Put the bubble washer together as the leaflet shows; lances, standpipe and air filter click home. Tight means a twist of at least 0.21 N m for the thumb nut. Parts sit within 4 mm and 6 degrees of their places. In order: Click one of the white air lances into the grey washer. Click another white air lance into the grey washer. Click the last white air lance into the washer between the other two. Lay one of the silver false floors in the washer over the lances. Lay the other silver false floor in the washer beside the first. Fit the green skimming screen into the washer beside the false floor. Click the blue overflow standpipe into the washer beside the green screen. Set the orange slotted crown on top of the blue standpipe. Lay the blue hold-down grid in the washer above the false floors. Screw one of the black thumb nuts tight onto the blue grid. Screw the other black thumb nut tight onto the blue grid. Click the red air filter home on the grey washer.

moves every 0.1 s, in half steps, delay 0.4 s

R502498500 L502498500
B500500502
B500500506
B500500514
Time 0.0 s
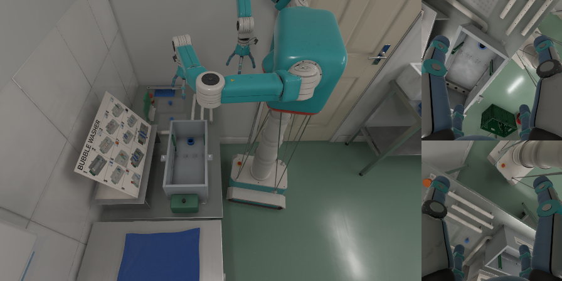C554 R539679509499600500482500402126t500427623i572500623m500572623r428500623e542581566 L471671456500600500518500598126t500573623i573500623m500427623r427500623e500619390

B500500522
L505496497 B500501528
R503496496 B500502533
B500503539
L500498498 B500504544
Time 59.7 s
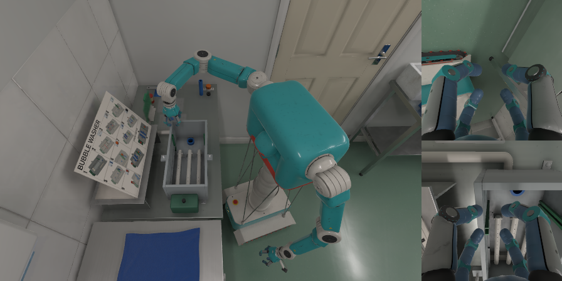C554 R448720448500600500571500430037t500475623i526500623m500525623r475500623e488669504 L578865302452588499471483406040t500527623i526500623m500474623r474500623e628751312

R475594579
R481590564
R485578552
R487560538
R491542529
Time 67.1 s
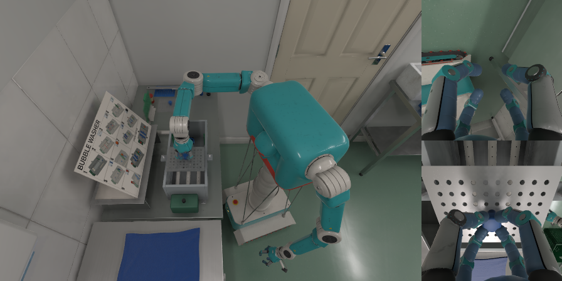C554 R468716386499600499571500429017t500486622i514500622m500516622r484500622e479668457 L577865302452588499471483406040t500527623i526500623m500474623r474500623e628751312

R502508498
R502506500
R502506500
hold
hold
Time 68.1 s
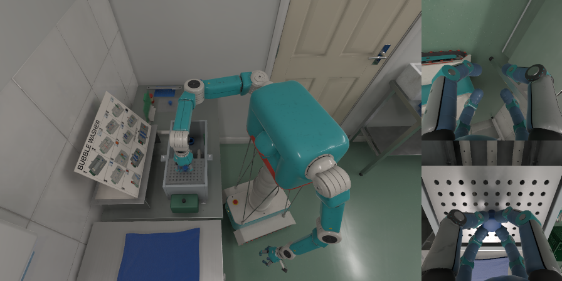C554 R468723376499600499570500429017t500486622i514500622m500516622r484500622e481672448 L578865302452588499471483406040t500527623i526500623m500474623r474500623e628751312

R501556494
R503554496
R502542498
R502528500
R500514500
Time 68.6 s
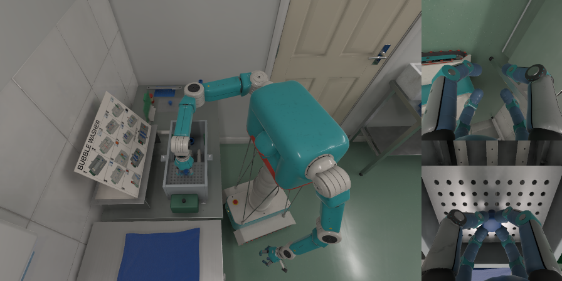C554 R468734376499600499571500429017t500486622i514500622m500516622r484500622e481677447 L578865302452588499471483406040t500527623i526500623m500474623r474500623e628751312

R500506500
R502500500
hold
hold
Rt500515491i478500487m499476484r524500485
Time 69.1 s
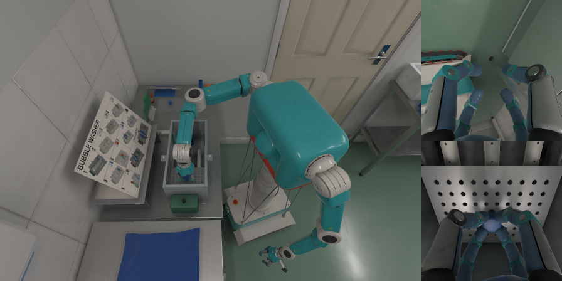C554 R468745375499600499571500429017t500486622i515500622m500516622r484500622e481684446 L577865302452588499471483406040t500527623i526500623m500474623r474500623e628751312

R502498500t500499500i499500500m500499500r501500500
Rt500499500i501500500m500501500r499500500
R502498500t500498500i502500500m500502500r498500500
Rt500497499i503500499m500503499r497500499
R502496500t500493500i507500500m500507500r494500500
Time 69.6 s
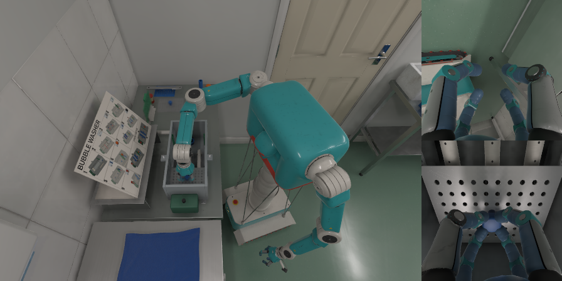C554 R468745375499600499571500429017t500486622i515500622m500516622r484500622e481684446 L578865302452588499471483406040t500527623i526500623m500474623r474500623e628751312

Rt500492500i508500500m500507500r493500500
R500496500t500494501i507500501
Ri504500501r497500501
hold
R502492502m500501501
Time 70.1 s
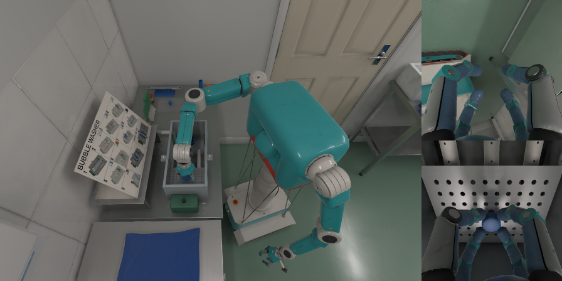C554 R468745375499600499571500429026t500480622i519500622m500520622r480500622e481684446 L577865302452588499471483406040t500527623i526500623m500474623r474500623e628751312

R498466514498508500500
R493436531498518500500e488460533
R485422562500536498500
R478422592502554498500
R471432613500566498500
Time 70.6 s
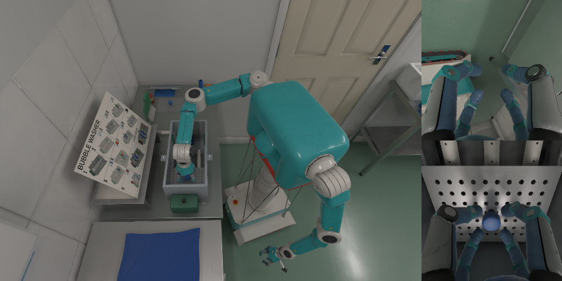C554 R468744375499600499571500429038t500474623i525500623m500526623r474500623e481683446 L578865302452588499471483406040t500527623i526500623m500474623r474500623e628751312

R469444623500570498500
R469462627501574496500
R466474630501578496500e520480611
R466486630502578498500e527482606
R468494630502578498500e535486603
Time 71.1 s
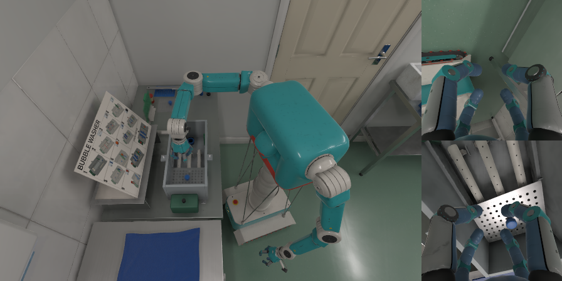C554 R462725397498600498532499405038t500474623i526500623m500526624r474500623e478673465 L577865302452588499471483406040t500527623i526500623m500474623r474500623e628751312

R466496630500578498500
R466498632500580498500
R465500634500580498500
R466504632500578498500
R464514628500576498500
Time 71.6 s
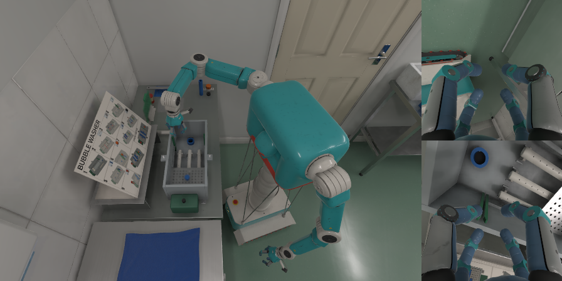C554 R453720433499600499461499408038t500474623i526500623m500526624r474500623e484668495 L578865302452588499471483406040t500527623i526500623m500474623r474500623e628751312

R465530626500576498500
R467544622500574498500e531502536
R468554618500572498500e528506529
R468558616500570500500e515512519
R468562618500570500500
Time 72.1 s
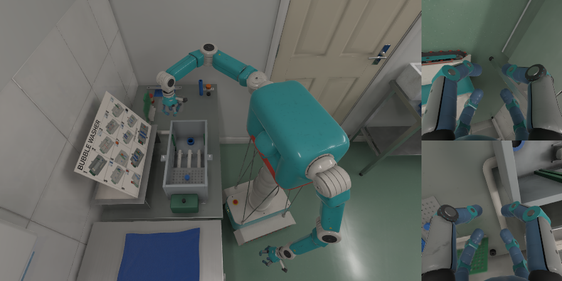C554 R444723468500600499409500458038t500474623i526500623m500526624r474500623e497667516 L578865302452588499471483406040t500527623i526500623m500474623r474500623e628751312

R468560618500570500500
R471560615502568498500
R473554603502562498500
R477546589500554500500
R482536568500540502500
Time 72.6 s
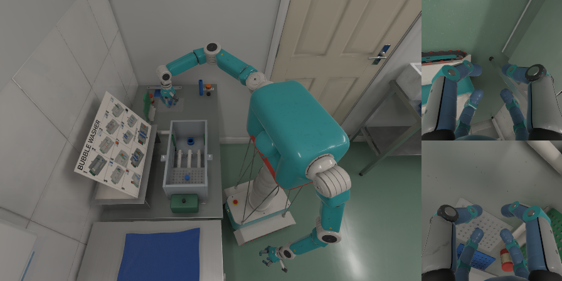C554 R436738501501600499403501525038t500474623i526500623m500526624r474500623e503669523 L578865302452588499471483406040t500527623i526500623m500474623r474500623e628751312

R488526549502528500500
R494512525502516500500
hold
hold
hold
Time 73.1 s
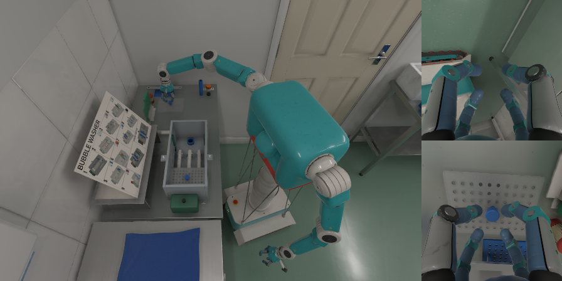C554 R430751525501600499426501568038t500474623i526500623m500526624r474500623e500679520 L578865302452588499471483406040t500527623i526500623m500474623r474500623e627751312

R500498500
hold
R500508500
R502524498500498502500
R502536498
R502536500
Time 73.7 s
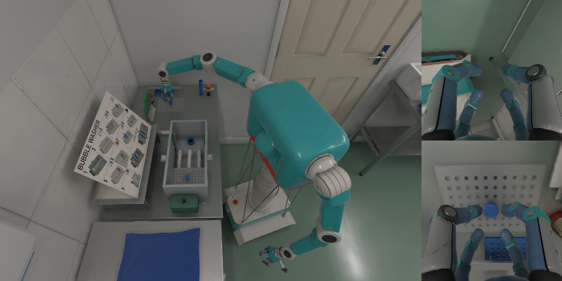C554 R429752527501600500429500571038t500474623i526500623m500526624r474500623e498681518 L578865302452588499471483406040t500527623i526500623m500474623r474500623e628751312

R500526500
R502510500
hold
hold
hold
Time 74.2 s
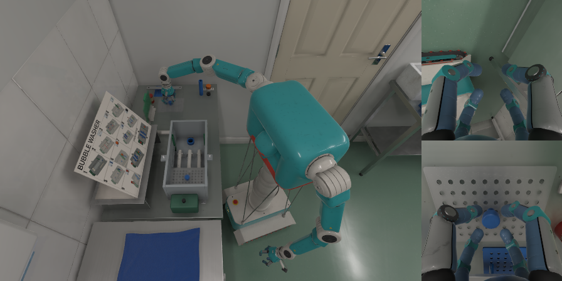C554 R429760527500600500429500570038t500474623i526500623m500526624r474500623e498685517 L578865302452588499471483406040t500527623i526500623m500474623r474500623e627751312

Rt500507500i492500500m500491499r509500499
R502498500t500511500i488500500m500487499r513500499
Rt500511500i488500500m500488500r512500500
Rt500504498i493500497m500493497r507500497
Rt500512493i480500488m500479488r520500488
Rt500523484i467500473m500466473r534500473
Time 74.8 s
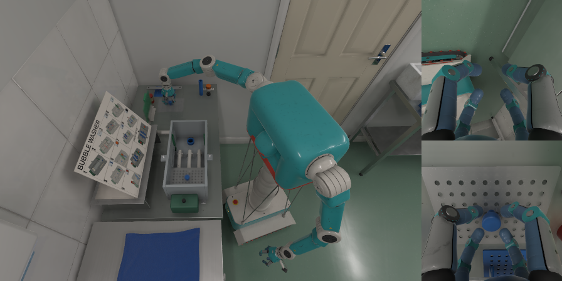C554 R429761527500600500429500570032t500478623i523500623m500523623r478500623e498686517 L578865302452588499471483406040t500527623i526500623m500474623r474500623e627751312

R500490498500498500500t500528479i462500465m500461465r539500465
R504462490500494500500t500525482i464500470m500464469r536500469
R507428481500486500500t500520487i470500478m500470477r531500477
R517400460500468500500t500522485i467500474m500466473r534500473e521434530
R523388435500450500500t500525482i464500469m500463468r537500468e526430527
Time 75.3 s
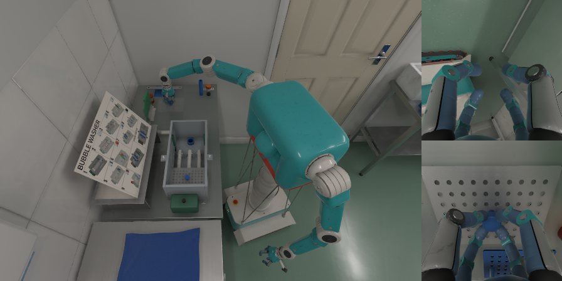C554 R430761527500600500429500570017t500485622i516500622m500515622r485500622e498686517 L578865302452588499471483406040t500527623i526500623m500474623r474500623e627751312

R530388418500438500500t500526480i463500467m500462466r538500465e525436520
R531394410500432500500
R532398408500430500500
R532398404500428500500
R535408398500424498500
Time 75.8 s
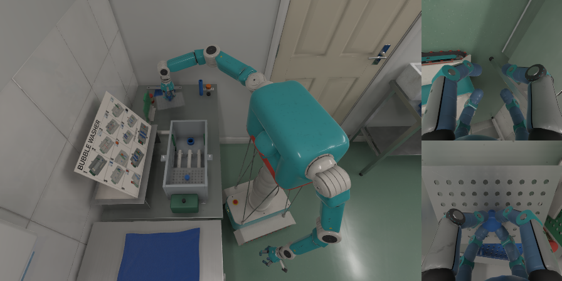C554 R433740516500600500412500547017t500485621i515500622m500515622r485500622e503673523 L578865302452588499471483406040t500527623i526500623m500474623r474500623e628751312

R536422393500418498500
R540446385500412500500
R541466379498410500500
R541480377498408500500e462498459
R541486377500408500500e458498450
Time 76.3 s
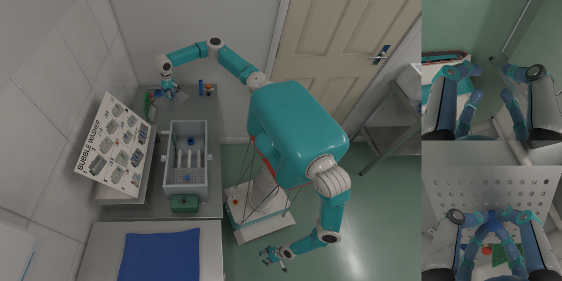C554 R441715490501600501402501481017t500485621i515500622m500515622r485500622e505663524 L578865302452588499471483406040t500527623i526500623m500474623r474500623e628751312

R543488377500408500500
R543488377498408498500
R541488377498408498500
R541488377498408500500
R543488377498408500500e460504412
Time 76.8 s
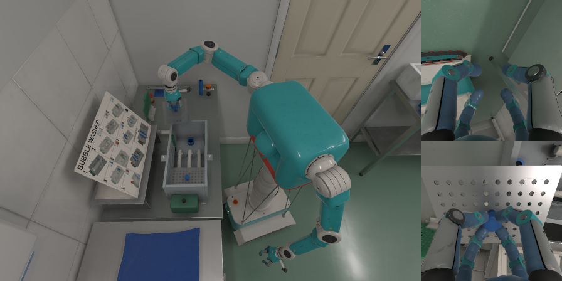C554 R452709457501600502450502413017t500485621i515500622m500515622r485500622e496662514 L578865302452588499471483406040t500527623i526500623m500474623r474500623e628751312

R540490383498410500500e465502405
R536504396498420500500e474508414
R529524414498434500500e482516428
R520536444498458500500
R511538471498478500500
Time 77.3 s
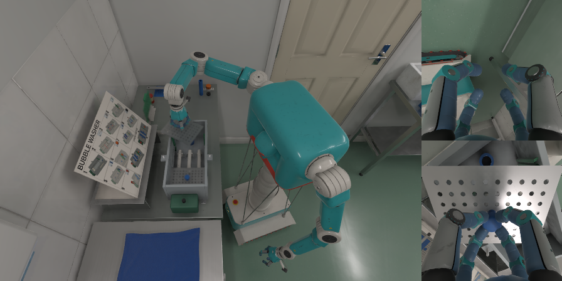C554 R462707423502600502534501406017t500485621i515500622m500515622r485500622e484664493 L578865302452588499471483406040t500527623i526500623m500474623r474500623e628751312

R506524491
hold
R502496500500500500500
hold
hold
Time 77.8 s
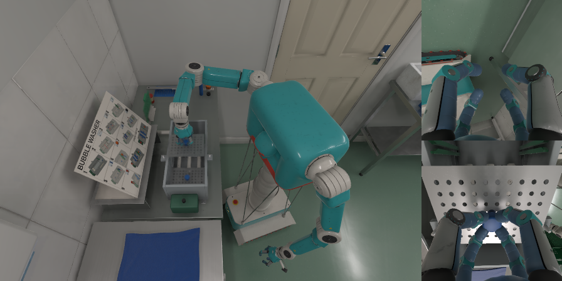C554 R468715407502600501571499429017t500485621i515500622m500515622r485500622e479668476 L578865302452588499471483406040t500527623i526500623m500474623r474500623e628751312

R500508510500500502500
R501520518499502504500
R502522514
R501516506500500502500
R502512500
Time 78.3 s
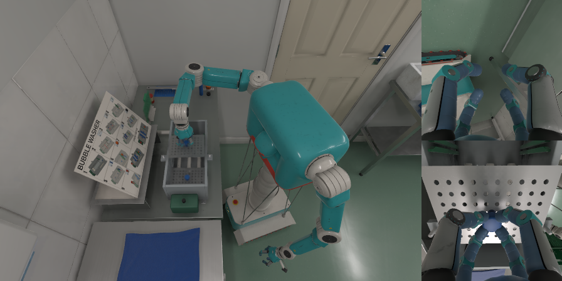C554 R468716407502600501571499429017t500485621i515500622m500515622r485500622e479669476 L578865302452588499471483406040t500527623i526500623m500474623r474500623e628751312

R502508500
R502506500
R502504500t500525482i463500468m500462465
R500500500
R500498500
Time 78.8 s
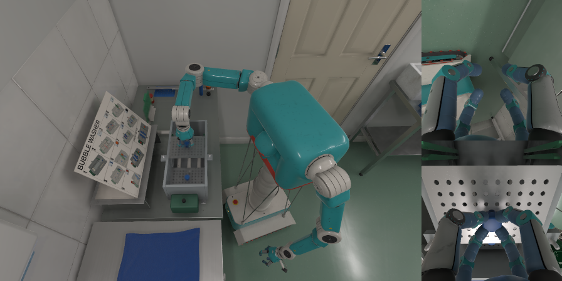C554 R468721409500600501571501429017t500485621i515500622m500515622r485500622e480672479 L578865302452588499471483406040t500527623i526500623m500474623r474500623e628751312

hold
hold
R502514500
R502534500
R502548502
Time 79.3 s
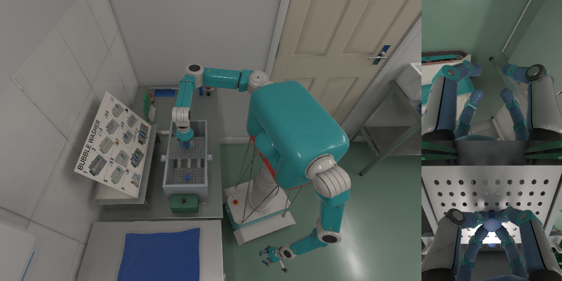C554 R467723409500600501571501429017t500485621i515500622m500515622r485500622e480673479 L577865302452588499471483406040t500527623i526500623m500474623r474500623e628751312

R501552504
R501556506
R501552506
R501542504
R502530500
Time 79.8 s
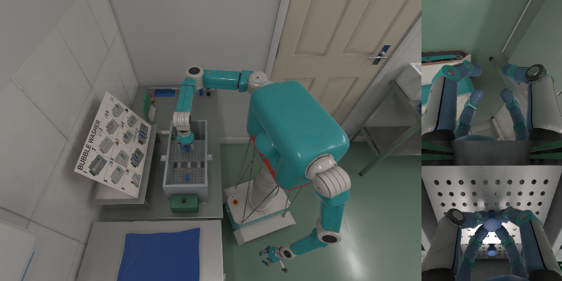C554 R468732409500600501571501429017t500485621i515500622m500515622r485500622e480677480 L578865302452588499471483406040t500527623i526500623m500474623r474500623e628751312

R502516498
R500506500
hold
hold
hold
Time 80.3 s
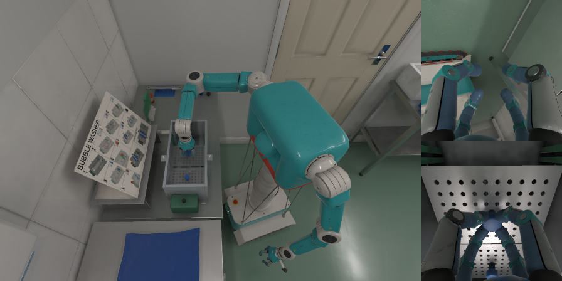C554 R468744410500600501571501429017t500485621i515500622m500515622r485500622e480684480 L578865302452588499471483406040t500527623i526500623m500474623r474500623e628751312

Rt500514492i478500487m500477485r523500485
R502496500t500499500i499500500m500499500r501500500
Rt500499500i501500500m500501500r499500500
Rt500498500i502500500m500502500r498500500
R500496500t500497499i503500499m500503499r497500499
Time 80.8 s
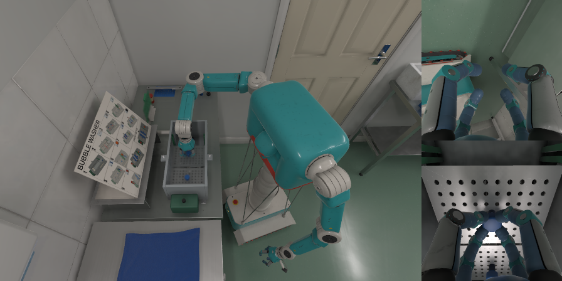C554 R468745410500600501571501429017t500485621i515500622m500515622r485500622e480685480 L578865302452588499471483406040t500527623i526500623m500474623r474500623e628751312

Rt500494500i506500500m500506500r494500500
R502496500t500493501i507500500m500507500r493500500
Rt500495502i506500501m500506501r494500501
hold
Rt500499501
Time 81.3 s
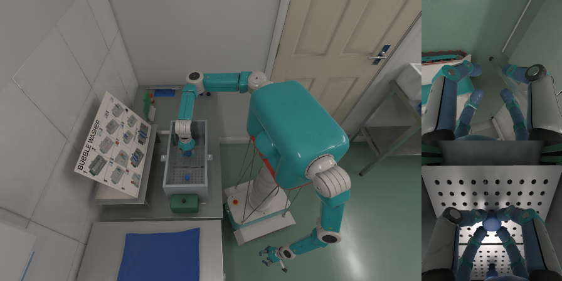C554 R467744410500600501571501429024t500481621i519500622m500519622r481500622e480685480 L578865302452588499471483406040t500527623i526500623m500474623r474500623e628751312

R500494500
R500474500t500499500
R500448500
R502426500e497454504
R502414500e499450506
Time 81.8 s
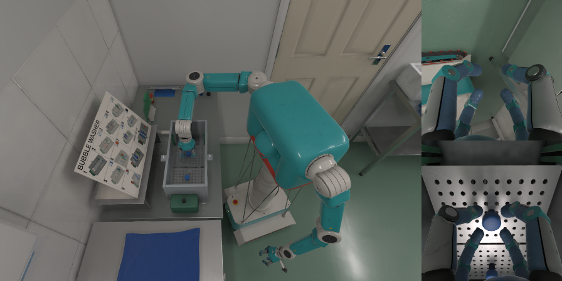C554 R468744410500600501571501429037t500475623i525500623m500525623r475500623e480684480 L578865302452588499471483406040t500527623i526500623m500474623r474500623e628751312

R502416502
R502426502498500500500
R502444500
R502458500
R500476500
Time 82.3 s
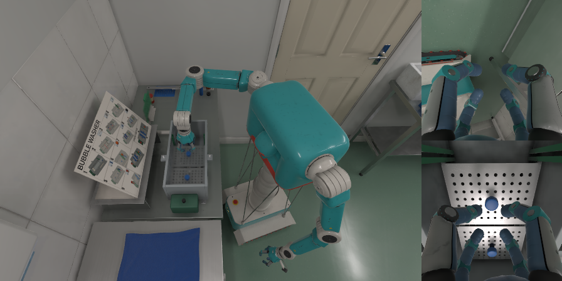C554 R468730410500600501571501429038t500474623i525500623m500525623r475500623e480676481 L578865302452588499471483406040t500527623i526500623m500474623r474500623e628751312

hold
hold
hold
hold
R502498498 B499499501
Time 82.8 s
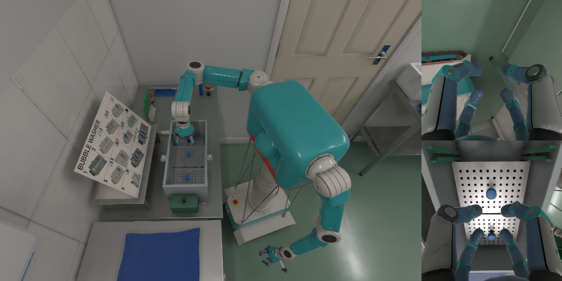C554 R468717410500600500570500429038t500474623i525500623m500525623r475500623e480670481 L578865302452588499471483406040t500527623i526500623m500474623r474500623e627751313

B491499506
B477499515
B463500520
R509492506 B453501524
L502496500 B447501533
R500498498 L502498498 B446502538
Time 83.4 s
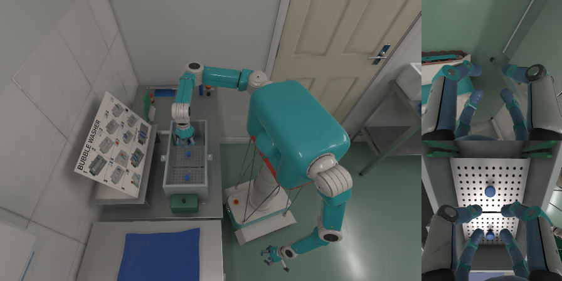C554 R469717408500600500572500431038t500474623i525500623m500525623r475500623e480670480 L582866303452588498474484405040t500527623i526500623m500474623r474500623e630751314

R500498498 B452502537
B462503535
B476503526
B490503514
R496500501 L496498499 B498503500
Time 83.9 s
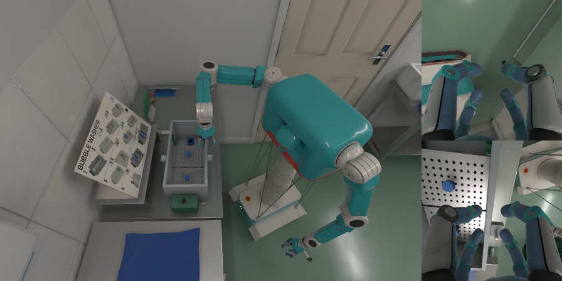C554 R495717408500600500578500438038t500474623i525500623m500525623r475500623e496670479 L617865313452587494483483403040t500527623i526500623m500474623r474500623e661751328

R496500501 B500502486
B500502471
B500502459
L500498502 B501501450
R498500502 B501500441
